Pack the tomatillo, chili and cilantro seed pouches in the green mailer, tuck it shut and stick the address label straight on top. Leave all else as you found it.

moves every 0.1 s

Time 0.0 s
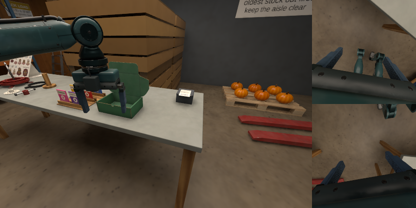C529 R619543299501600500400501502110e548480274 L461553335500600500600500498110e401510291 E500529

hold
R500497500 L500498500
R500491500e500491500 L500491500e500491500
R500483500e500482500 L500483500e500482500
R500477500e500478500 L500476500e500477500
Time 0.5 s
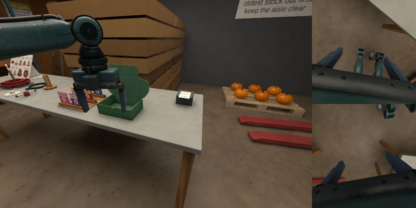C529 R619542300501600500400501502110e548481274 L461552335500600500600500498110e401511291 E500529

R500474500e500478500 L500474500e501478500
R500475500e500478500 L500475500e501478500
R500477500e500479500 L500478500e500478500
R500479500e500479500 L500479500e500479500
R500480500e500479500 L500480500e500479500
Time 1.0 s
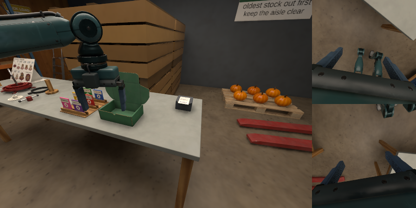C529 R619541300501600500400501502110e548481274 L461551335500600500600500498110e402511291 E500529

R500484500e500480501 L500484500e499481500
R500491500e500485501 L500491500e499486500
hold
hold
hold
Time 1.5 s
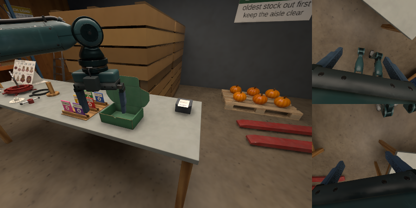C529 R619543300501600500400501502110e548480274 L461553335500600500600500498110e401510291 E500529

hold
hold
L500500501
L501500504502502499500
L502501509505504499500
L502502514509506498500
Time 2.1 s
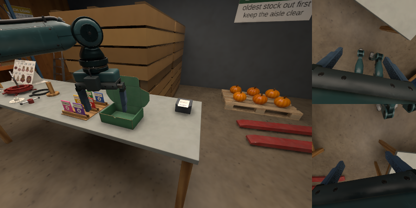C529 R619543300501600500400501502110e548480274 L462553338501600505600499494110e401510291 E500529

L503501520512508497500
L504499525515511497500
L506497530519514497500
L507495534523517498500
L507490537526520499500e491505496
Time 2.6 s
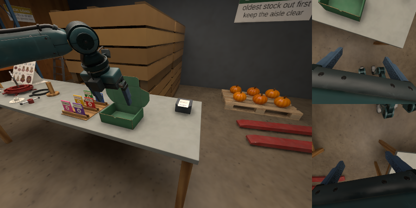C529 R619543299501600500400501502110e548480274 L465552353512592536595500469110e398514291 E500529

L509483539530522501500
L511476538534524503500
L513469535536527506500
L515462530539529509500
L518456522543529512500
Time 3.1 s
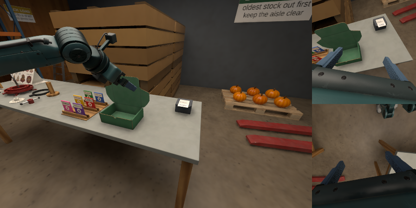C529 R619543299501600500400501502110e548480274 L472536372534556575569540439110e393518289 E500529

L521453511546529516500
L523453499549530521500
L524456487551529524500
L524460474553528526500e487517492
L525467461554526528500e486518491
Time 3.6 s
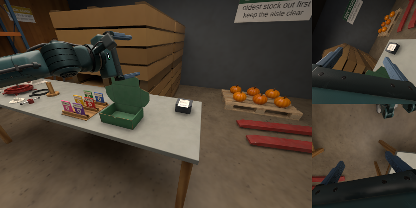C529 R619543300501600500400501502110e548480274 L484513365566501575513598487110e386525285 E500529

L525476450556525529500
L524487442556524528500
L521499437556523528500
L517512434556522527500
L512523434554522526500
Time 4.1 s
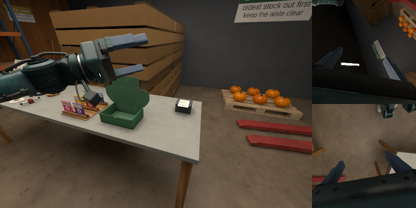C529 R619543300501600500400501502110e548480274 L494510336593485534484565574110e380533279 E500529

L507533437552522525500
L501540443548521523500
L496546448545521521500
L491548455542521520500
L487547463538521519500
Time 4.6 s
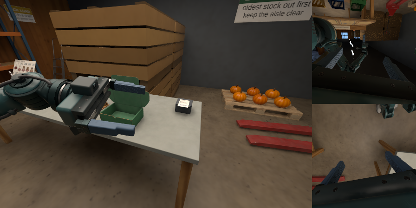C529 R619543300501600500400501502110e548480274 L493532307599513493510478597110e375538273 E500529

L484545470533519518500
L482542476528517516500
L482537481523516515500
L483531487519514513500
L485525491515511511500
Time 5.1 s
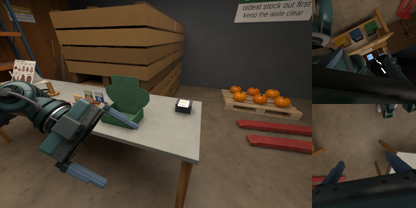C529 R619543299501600500400501502110e548480274 L483555294584549479550442564110e372540269 E500529

L487519493511508508500
L491513495508506505500
L496507498504503503500
hold
L500500500
hold
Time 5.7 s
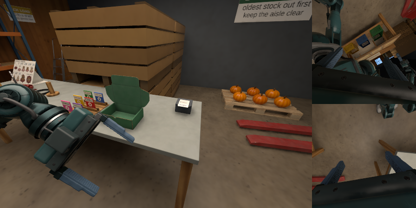C529 R619543300501600500400501502110e548480274 L480559293579557478558440554110e372541268 E500529

hold
hold
B502502499
B504505498
B506508497
B509511495
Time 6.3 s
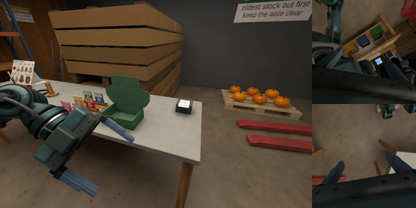C529 R619543300501600500400501502110e549480274 L480559293579557478558440555110e372541267 E500529

B511514494
B514517493
B516519492
B518522490
B519524489
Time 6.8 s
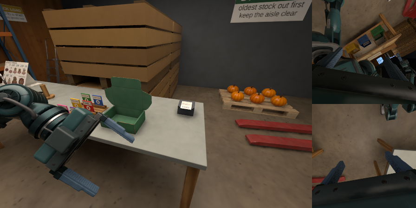C529 R619543300501600500400501502110e548480274 L480559293579557478558440555110e372541268 E500529

B521527489
B524529488
B526531486
B527532486
B528534485
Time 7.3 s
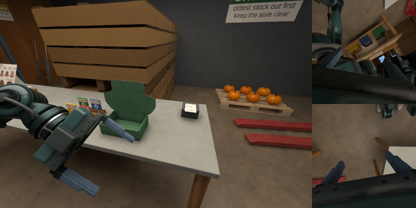C529 R619543300501600500400501502110e550480273 L480559293579557478558440555110e373541266 E500529

B529535485
B530537484
B531538483
B532539483
B532539483
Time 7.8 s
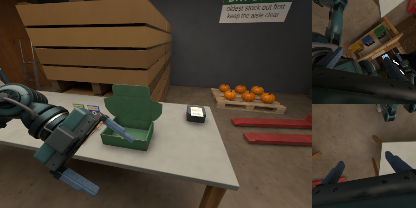C529 R619543300501600500400501502110e550480273 L480559293579557478558440555110e374541265 E500529

B533540483
B532539483
B532539483
B532539483
B532539483
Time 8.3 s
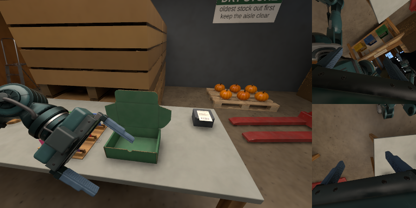C529 R619543300501600500400501502110e550480273 L480559293579557478558440555110e374541265 E500529

B531538483
B530536484
B529535485
B528534486
B526532486
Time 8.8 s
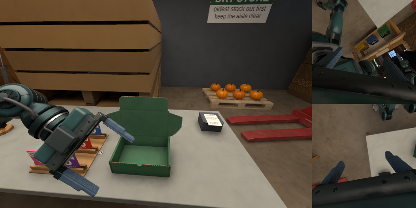C529 R619543299501600500400501502110e548480274 L480559293579557478558440555110e372541268 E500529

B525530487
B523529487
B521526488
B520524490
B518521491
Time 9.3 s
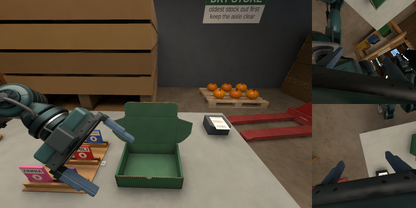C529 R619543300501600500400501502110e549480273 L480559293579557478558440555110e373541266 E500529

B515519492
B513516493
B511513494
B508510495
B505508497
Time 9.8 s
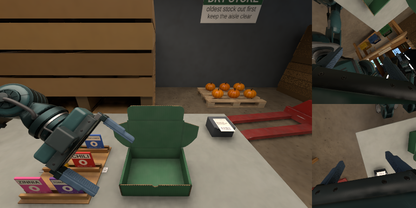C529 R619543299501600500400501502110e549480274 L480559293579557478558440555110e372541267 E500529

B503505499
hold
hold
hold
hold
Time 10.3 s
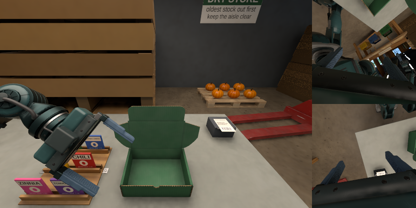C529 R619543300501600500400501502110e548480274 L480559293579557478558440555110e372541268 E500529

hold
hold
hold
E507511
E520531
E532549
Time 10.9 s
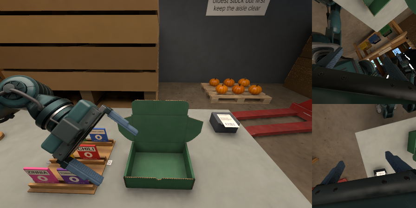C531 R621542297501600500400501505110e549479273 L482559293579557476560440553110e373540271 E502531

E533551
E523535
hold
hold
hold
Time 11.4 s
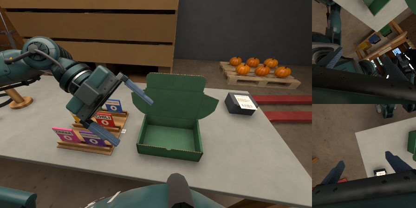C541 R628539283501600500401501516110e554476268 L489555296575557467565440546110e379536287 E509541

hold
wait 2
R499510495498500503495 L486507504504503505500
R498520489495500507489 L471514507507506510500
R495531482492501511500 L464516509509507513500
R490537478490501513495e519507510 L462517510510508514500
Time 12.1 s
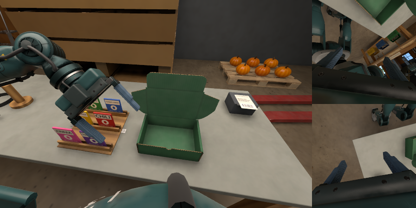C542 R626548277489599491402491518095e559478271 L478560300564570468577445533110e377536284 E509541

R485540475488501514500e519509511 L461518511510509514500
R482541473487501514494e519512514 L460518511510509514500
R480540471487501514500 L460518511511508514500
R480538469488501514500 L460518511511508514497
R480536467487502515500 L459517511510508515500
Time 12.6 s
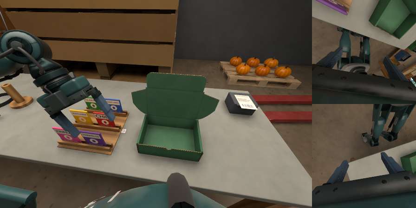C542 R616570262463588470408469524088e569485278 L457570306540589476592462511107e374537279 E509541

R480535466487502515500e527521513 L460517512510508515496
R480532464487502514500e528522511 L460517512510508514500
R479530462487503514500e529525511 L459517512510509514500
R479526460487503514500e530528511 L459516512511509515500
R479523459487503514500e530530509 L461516512511508515500
